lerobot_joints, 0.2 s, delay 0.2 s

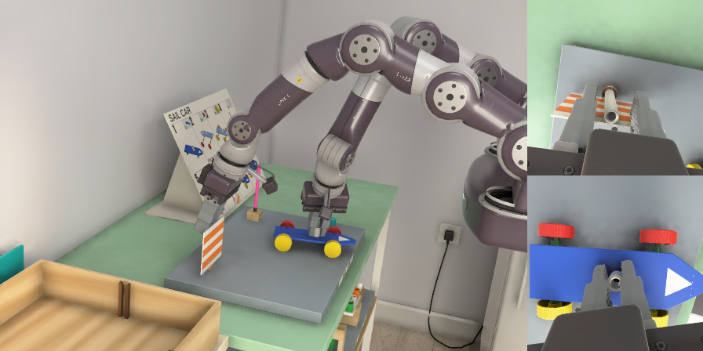R joints -35 65 -10 103 -43 36 138, 453 -22 70, 17 -37 -92, -91 -42 0, 15. L joints 1 63 -7 81 1 25 -1, 634 198 121, 31 0 -95, 2 -100 1, 36. Torso joints 755. Base. Camera 153 1425 642, 28 -91 -30, -95 -31 9
{"right_j1.pos": -35.0, "right_j2.pos": 64.7, "right_j3.pos": -10.4, "right_j4.pos": 102.6, "right_j5.pos": -43.0, "right_j6.pos": 35.5, "right_j7.pos": 138.4, "right_grip.pos": 16, "left_j1.pos": 1.1, "left_j2.pos": 63.0, "left_j3.pos": -6.6, "left_j4.pos": 80.8, "left_j5.pos": 1.3, "left_j6.pos": 24.6, "left_j7.pos": -1.1, "left_grip.pos": 38, "t1.pos": 755.2, "forward.pos": 0.0, "left.pos": 0.0, "turn_left.pos": 0.0}

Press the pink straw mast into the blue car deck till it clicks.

{"right_j1.pos": -35.0, "right_j2.pos": 64.8, "right_j3.pos": -10.3, "right_j4.pos": 102.5, "right_j5.pos": -43.1, "right_j6.pos": 35.4, "right_j7.pos": 138.5, "right_grip.pos": 38, "left_j1.pos": 1.0, "left_j2.pos": 62.9, "left_j3.pos": -6.6, "left_j4.pos": 80.8, "left_j5.pos": 0.2, "left_j6.pos": 24.6, "left_j7.pos": 0.0, "left_grip.pos": 0, "t1.pos": 755.0, "forward.pos": 0.0, "left.pos": 0.0, "turn_left.pos": 0.0}
